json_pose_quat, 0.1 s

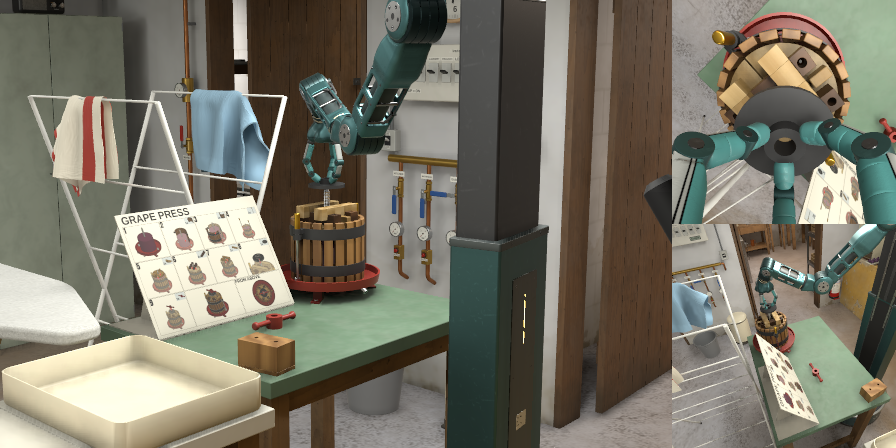R 512 -294 307, 0 0 -100, -21 98 0, 29, tips 0 -22 152, 21 12 152, -20 11 152. Base. Camera -900 1703 621, 56 -81 -18, -82 -57 0
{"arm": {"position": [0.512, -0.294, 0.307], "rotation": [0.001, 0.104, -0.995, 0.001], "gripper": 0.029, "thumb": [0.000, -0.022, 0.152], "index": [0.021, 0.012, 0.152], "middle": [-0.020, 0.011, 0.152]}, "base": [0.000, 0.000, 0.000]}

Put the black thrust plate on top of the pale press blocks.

{"arm": {"position": [0.512, -0.293, 0.307], "rotation": [-0.003, 0.104, -0.995, -0.001], "gripper": 0.015, "thumb": [0.000, -0.006, 0.144], "index": [0.001, 0.000, 0.141], "middle": [0.000, -0.002, 0.140]}}
